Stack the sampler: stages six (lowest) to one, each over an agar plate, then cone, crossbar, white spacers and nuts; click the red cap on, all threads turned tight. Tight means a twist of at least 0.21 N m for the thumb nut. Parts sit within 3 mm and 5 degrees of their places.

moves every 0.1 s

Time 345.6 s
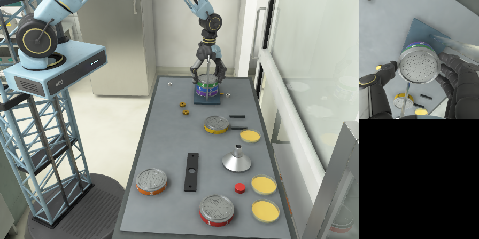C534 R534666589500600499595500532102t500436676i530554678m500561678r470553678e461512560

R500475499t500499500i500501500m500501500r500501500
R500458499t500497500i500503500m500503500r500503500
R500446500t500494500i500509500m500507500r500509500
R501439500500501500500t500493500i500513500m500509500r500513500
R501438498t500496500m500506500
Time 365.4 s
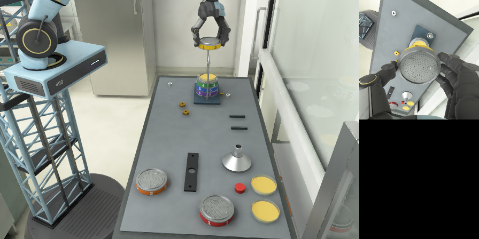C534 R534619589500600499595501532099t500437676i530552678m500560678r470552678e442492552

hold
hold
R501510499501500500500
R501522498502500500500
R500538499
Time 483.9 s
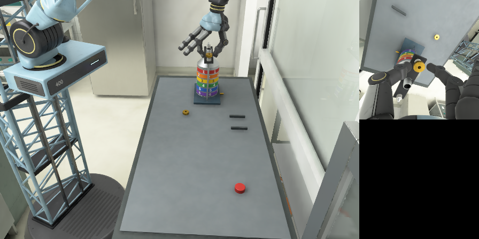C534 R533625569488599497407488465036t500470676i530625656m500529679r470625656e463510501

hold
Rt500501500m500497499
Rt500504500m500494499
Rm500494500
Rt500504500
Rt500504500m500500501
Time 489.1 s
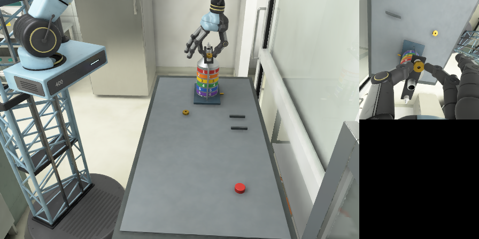C534 R533625569488599499402488483023t500475675i530595676m500522678r470595676e441500575

hold
hold
R500499499500498500500t500503499m500495498
R500500499500497500500t500499500m500500501
R500500499500491500500m500501500
R500500499500483500500t500499500
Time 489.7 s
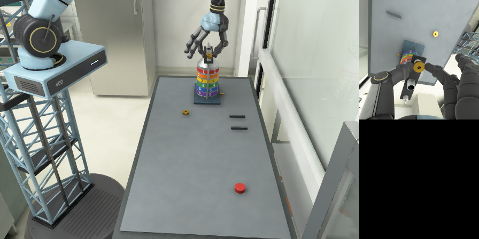C534 R533625569488599498403488478026t500474675i530595676m500523679r470595676e441500575

R500500499500470500500t500499500m500501499
R499500500500457500500t500498500
R499500501500449501500t500495500i500504498m500505500r500504498
R499500501500446501500t500494500i500515492m500505500r500515492
R499500500501446500500i500520488r500520488
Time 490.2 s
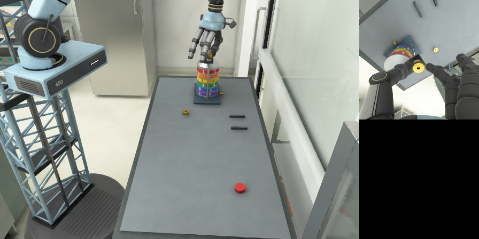C534 R533626569492599490445487417034t500470676i530600674m500527679r470600674e440497570

R499499500501447500500t500499500i500519488r500519488
R499499500501448500500t500501500i500515489r500515489
R499500501500449500500
R499500500500451500500i500507495r500506495
R498499499500452500500r500504497
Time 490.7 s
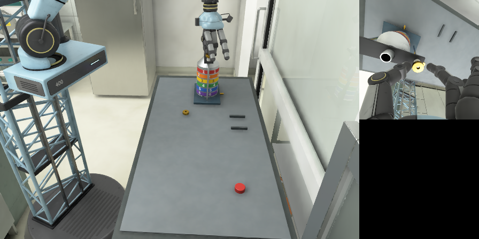C534 R533625569503599488534488407037t500469676i530622659m500529678r470622659e437491561

R499500499501452500500
R499500499501453501500
R499500499501454501500
R499500500501455500500
R499500499501456500500
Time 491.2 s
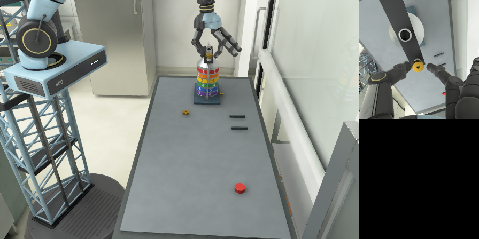C534 R533625569511599495592488464037t500469676i530624657m500529678r470625657e437487548

R499500499500456500500
R500500499501456500500
R500500499501457501500
R500500498501457501500
R500500499501456500500
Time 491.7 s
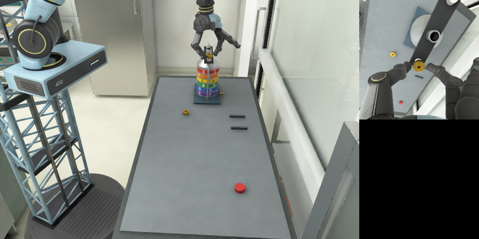C534 R533625569511599504591488540037t500469676i530624657m500529678r470625657e439486534

R500500500501456500500
R500500499501456501500
R500500499500456501500
R501500499501455500500
R500500500501454500500
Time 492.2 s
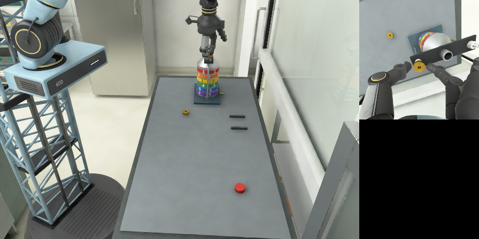C534 R532625569505599511534488593037t500469676i530624657m500529678r470625657e445490520

R501500499501453501500
R501500499500453501500e515514480
R501500500500452500500
R500500501501451500500
R500501500501450501500
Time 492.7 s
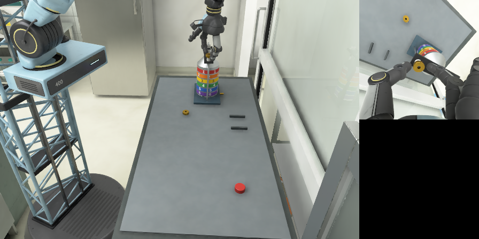C534 R532625569495599511451488586037t500469676i530624657m500529678r470625657e452497509

R502501500501449501500
R501500500500448500500
R500500501500448500500
R500500501500450500500
R501500501500453500500
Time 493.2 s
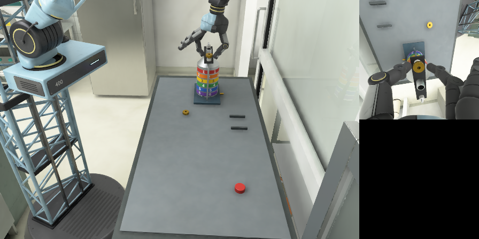C534 R533625569488599502401488512037t500469676i530624657m500529678r470625657e460507502

R500500501500460500500
R499500501500469500500
R500500500500481500500
hold
hold
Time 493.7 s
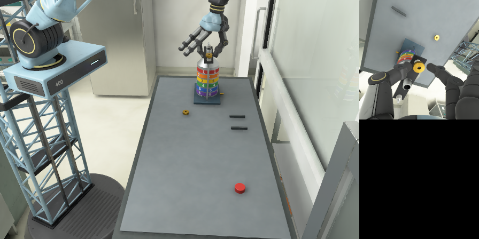C534 R533625569489599496407488465037t500469676i530624657m500529678r470625657e463510500

Rm500499499
Rt500503500m500495499
Rt500504500m500495500
Rt500504500
Rt500504500m500496500
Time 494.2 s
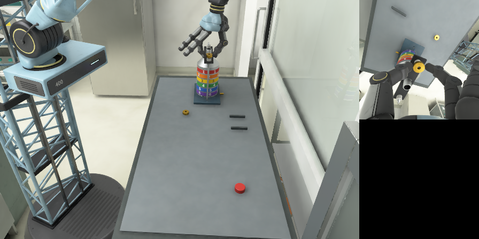C534 R533625569489599496407488466028t500473676i530624657m500524678r470625657e463510500

Rt500504500
Rt500501500
Rt500503499i500498502m500493498r500496503
Rt500505498i500493506m500489496r500493506
R499500500500506500500t500506498i500492506m500488496r500493506
R499500500500515500500t500507498i500492507m500488496r500492506
R500499499500528500500i500492506r500492506
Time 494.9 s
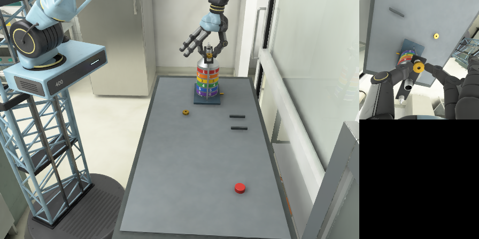C534 R533625569488599497404488475024t500475675i530617664m500522677r470617663e462509501

R500499499500541500500i500492506r500492506
R499499499500549500500i500492505r500492505
R499500499500552500500i500492505r500492505
R500499499500552500500i500493504r500492505
R500499500500551500500i500493504r500492504
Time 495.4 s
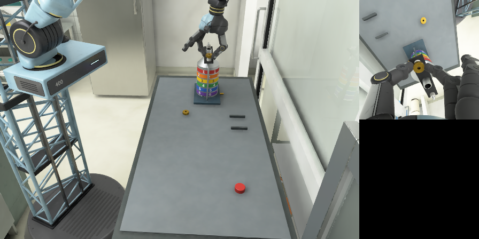C534 R533625569490599507417488555024t500475675i530605672m500522678r470605672e456502505

R499500499500550500500
R499499499499550500500i500496502r500496502
R499499499499550500500i500497501r500495502
R500500500499549500500
R500500499500548499500i500497501
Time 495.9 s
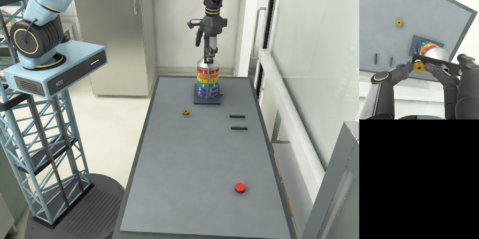C534 R532626569499599512492488599024t500475675i530598675m500522678r470596676e449494514

R500499499500547499500i500496502
R499499500500546500500
R500500500499545500500
R500500499499544500500
R500499499499544500500
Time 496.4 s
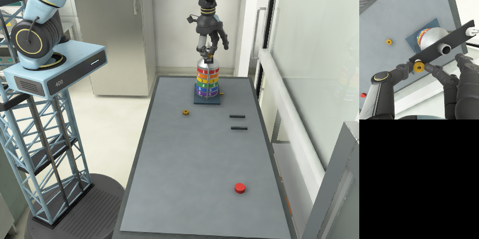C534 R532626569508599508567488573024t500475675i530595677m500522678r470595676e442488527

R500499499499544499500
R500499500499543499500
R500499500499543499500
R500500500499543500500
R500500500500543500500
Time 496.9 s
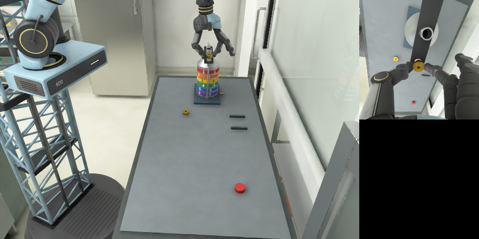C534 R532626569512599500599488504023t500475675i530594677m500521678r470595676e438486541

R500499500500543500500
R500499499499544500500
R501500499499546500500
R501499500499546499500
R501499499499547499500m500491497
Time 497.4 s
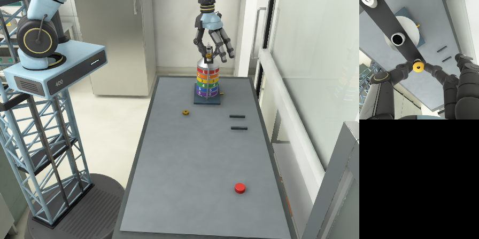C534 R533626569508599492571489431023t500474676i530594677m500521677r470595676e437488554

R501499499499547500500
R501500499499548500500
R501499499499549499500
R501499499499550499500
R502499499499551500500
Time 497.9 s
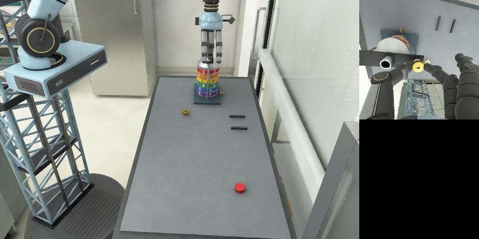C534 R532626569499599488493488401024t500473676i530594677m500521678r470595676e438493565

R502500498499552500500
R501499498500554500500
R501499498500554499500
R501499498500550500500
R501499498499544500500
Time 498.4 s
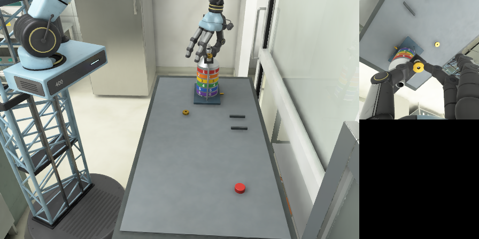C534 R533626569490599495416488447024t500474676i530594677m500521678r470595676e440498573

R500500498500535500500
R500499498500525500500
R500499498500513500500
hold
hold
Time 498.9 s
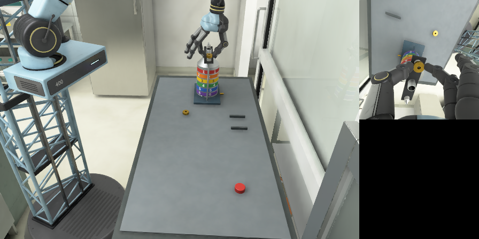C534 R533626569488599499402488484024t500475676i530594677m500522678r470595676e441500575

R500500499500497500500
R500500499500494500500t500503499m500496499
R500499499500488500500t500499500m500501500
R500499499500479501500
R500500500501465501500t500499500
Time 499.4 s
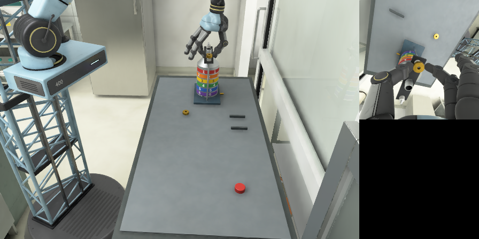C534 R533626569488599496406488467026t500474676i530594677m500523678r470595676e441499574

R500500501501452500500t500499500m500501500
R499500501500446500500t500498500m500502500
R498500501500445500500t500495500m500504500
R499500500500447500500t500496500
R499500500501448500500
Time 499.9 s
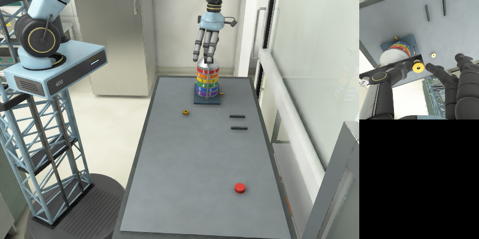C534 R533626569496599489469488406034t500470676i530594677m500527678r470595676e439495568

R498500500500449501500t500499500i500514493m500502500r500514493
R498500500500450501500t500501500i500519490r500517491
R499500500500451500500t500501500i500517490r500517490
R499499499501452500500i500512491r500516489
R499499499501452500500i500509493r500513490
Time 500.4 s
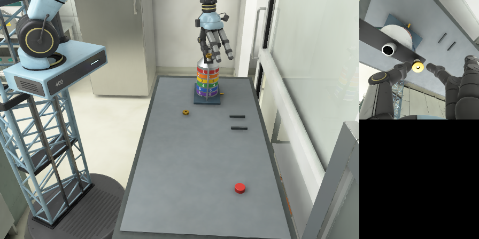C534 R533626569506599489555488418035t500470676i530613666m500528678r470615665e437489558

R500500500501453500500i500511491r500509492
R499501500501454501500r500505496
R499500499501455501500
R499499498501456500500r500502499
R499499499501457500500
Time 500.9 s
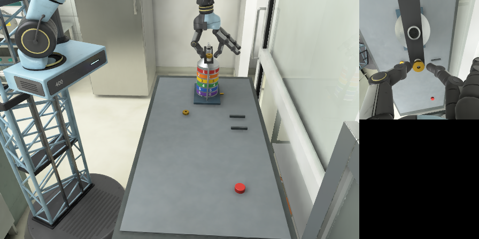C534 R533626569512599497598488485035t500470676i530624658m500528678r470625657e437486544

R500500499501457500500
R500501499501456500500
R500500498501456501500
R499500499500456501500r500502498
R500500500501457500500
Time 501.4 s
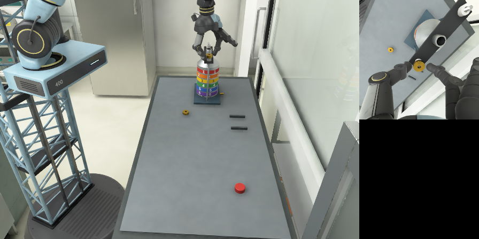C534 R532626569510599506579488560035t500470676i530624657m500528678r470623659e441487530

R501500500501456500500
R501499498501455501500
R501500499501454501500
R500501500501454500500e513512478
R500501500501453500500
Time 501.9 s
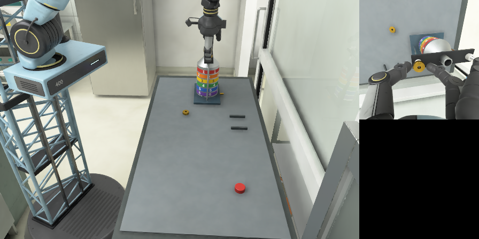C534 R533626569502599512511488599035t500470676i530624657m500528678r470623659e447492517

R500500500500452500500
R501500499500452500500
R501500500500451500500
R501500500500449501500
R501500500500448501500
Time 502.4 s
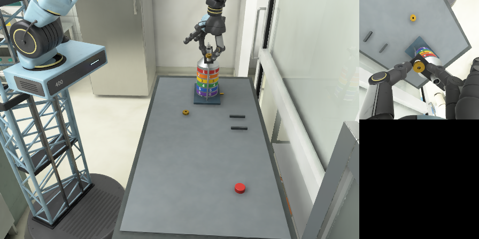C534 R532626569494599509437489577035t500470676i530624657m500528678r470623659e455500507

R501500501501449501500
R500500501501449500500
R500500501500451500500
R500501501500455500500
R500500501500464500500
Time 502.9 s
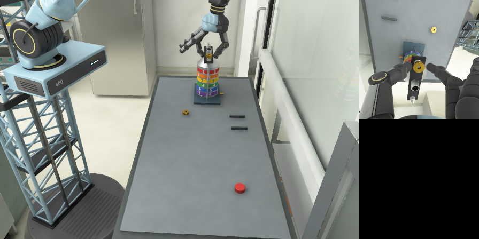C534 R533626569488599500401488490035t500470676i530624657m500528678r470623659e461509501

R500500500500474500500
R500499500500486500500
hold
hold
hold
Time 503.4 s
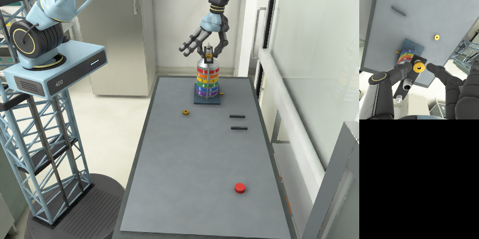C534 R533626569488599497407488466035t500470676i530624657m500528678r470623659e463510500

R499500500500500500500t500503500m500496500r500502498
Rt500505500m500495500
Rm500495500
Rt500505500m500495500
Rt500502500m500496499r500502498
Rt500504498i500497503m500493497r500499500
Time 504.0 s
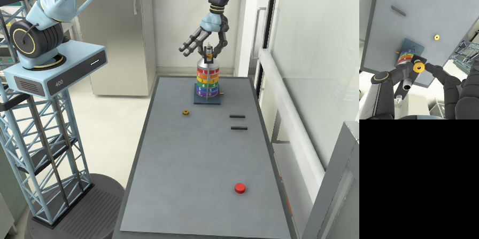C534 R533626569488599497407488466026t500474676i530624657m500523678r470622660e463510500

Rt500507497i500493506m500489495r500495504
Ri500493506m500489496r500493505
R500499499500505500500t500507498i500492506m500489497r500494504
R500499499500514500500i500492506r500496503
R500499499500527500500i500492506r500499500
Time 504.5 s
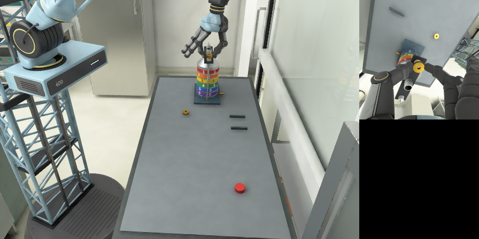C534 R533626569488599498404488474024t500475675i530614666m500522678r470607671e462510501

R499499500500540500500i500492505r500501499
R499499499499549500500i500493505
R499500499499552500500
R499500499500552500500t500507498i500496502
R499499499500551499500i500501499
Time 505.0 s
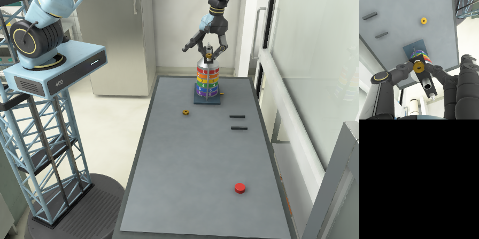C534 R533626569490599507417488554024t500475675i530605672m500522678r470603673e457503505

R499499499500550500500
R499499500500550500500i500498501
R499500499500550500500
R499500500499549500500
R499500500499548500500i500497502m500489496
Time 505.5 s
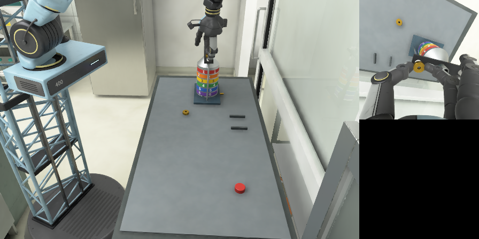C534 R532626569499599512490488599023t500475675i530603673m500522678r470603673e449494514

R500499500499547499500
R499499500500546499500
R500500500500545500500i500500499
R500500499499544500500
R500499500499544500500i500500499
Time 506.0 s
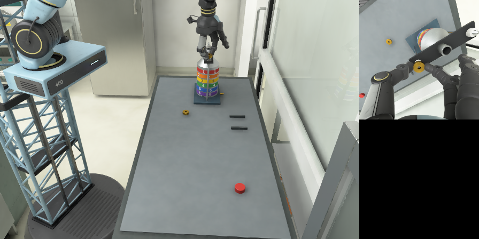C534 R532626569508599509566488574023t500475675i530601674m500522678r470603673e442488527

R500499500499544499500i500496502
R500500499499544499500i500494503
R500500499499544500500
R500499500500544500500
R500499500500544500500
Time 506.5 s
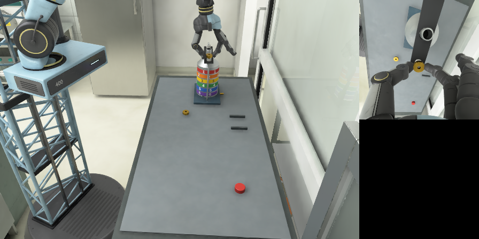C534 R532626570512599500599488504023t500475675i530596676m500522678r470603673e438486541

R500499499499544499500
R501500500499544500500
R501499500499545500500
R501499499499546500500
R501499499499547499500
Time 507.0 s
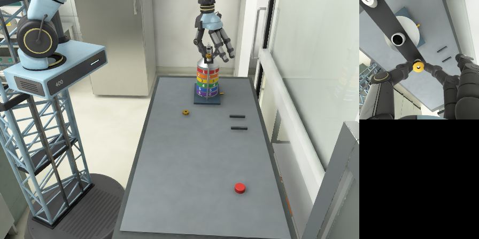C534 R533626569508599492572489431023t500474676i530595676m500521677r470603673e437489554

R501499499499548499500
R501499499499548500500
R501499499499549500500
R501500499499550500500i500499500m500492497r500505497
R501499499499551499500
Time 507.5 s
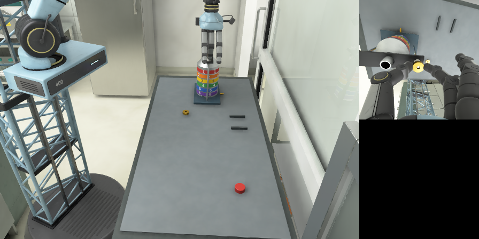C534 R533626569498599488493488401024t500474676i530595676m500521677r470604673e439494566

R501499499499552499500
R501499499500553500500
R501500498500553500500
R501499498500551500500
R500499498499545500500
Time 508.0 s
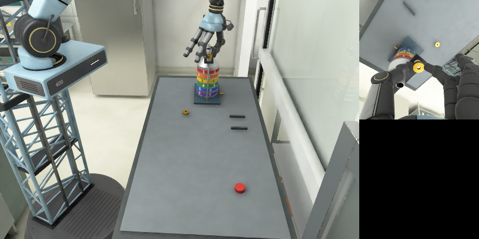C534 R533626569489599494416488448024t500475676i530594676m500522678r470608670e441499573

R500499498500535500500
R500499499500524500500
R500499499500512500500
R500499499500504500500
hold
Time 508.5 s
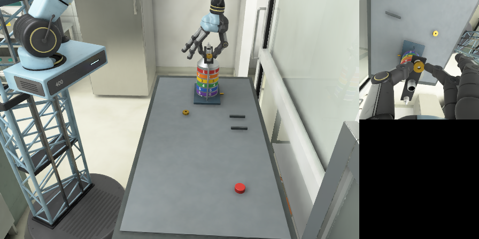C534 R533626569488599498402488483024t500475676i530594676m500522678r470608670e441500576

hold
R500499499500498500500t500505499m500493498
R500499499500495500500t500501500m500498500
R500499499500488500500t500499500m500501500
R500500500500478500500
